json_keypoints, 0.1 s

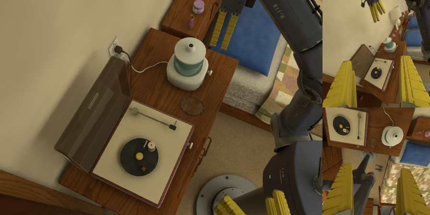R 348 -396 1657, 0 0 -100, -39 -92 0, 110. L 355 57 1662, 25 -91 -34, -92 -10 -38, 110. Camera 540 117 2284, -1 -40 -92, -100 2 0
{"right": {"points": [347.9, -396.1, 1776.6, 373.4, -336.3, 1656.6, 323.0, -456.3, 1656.6]}, "left": {"points": [325.1, 165.6, 1703.4, 295.0, 50.1, 1637.1, 414.4, 63.6, 1687.2]}}

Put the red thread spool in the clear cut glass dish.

{}
